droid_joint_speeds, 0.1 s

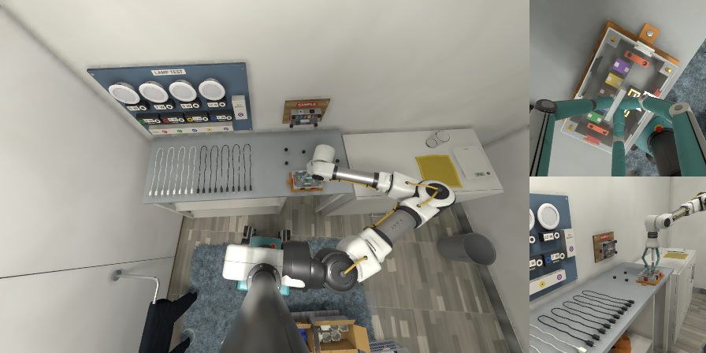R joints 99 57 -114 133 79 -73 -110, 471 -194 58, 0 2 -100, -99 -12 -1, 3, tips 0 -13 198, 6 3 198, -3 3 198. Torso joints 350. Base. Camera 102 4 1052, 34 4 -94, 10 -99 0

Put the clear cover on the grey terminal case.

[-0.03, 0.00, -0.01, 0.00, -0.03, 0.01, 0.01, 0.99, 0.000, 0.000, 0.000, 0.000, 0.000, 0.000, 0.000, 0.000, 0.000, 0.000, 0.000, 0.000, 0.00]
